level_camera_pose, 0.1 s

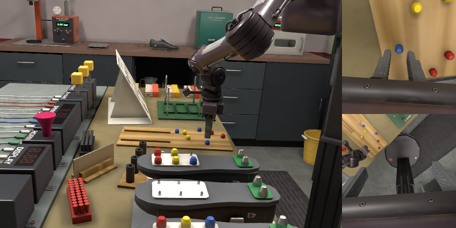R 226 -103 1370, 0 100 0, 58 0 81, 110. L 154 436 1110, 0 100 0, 21 0 98, 26. Base. Camera 487, 2 32 95, 100 -5 0
R556474593500600500558500581110 L538609528500600500521500598026 B500500500

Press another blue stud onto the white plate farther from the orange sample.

L538610528
